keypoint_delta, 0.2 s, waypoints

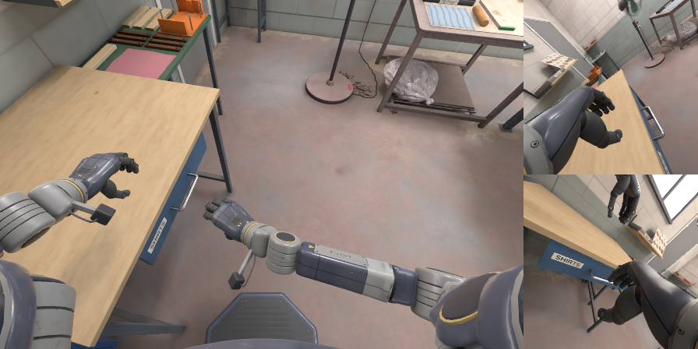R -120 635 243, -37 88 29, -69 -47 55, 57, tips 15 11 125, 21 83 126, 4 83 126, -13 83 122, -28 85 109. L -320 494 299, 4 95 31, -14 31 -94, 41, tips 15 -18 124, 21 -75 125, 4 -75 125, -13 -76 121, -28 -78 109. Base. Head 0 57. Camera 776, 0 84 54, 100 0 0

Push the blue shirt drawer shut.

R500500500503503498497498502t500500500i500500500m500500500r500500500l500500500 L500500501501499498501500498t500500500m500500500r500500500l501501500 B500500500 E500499
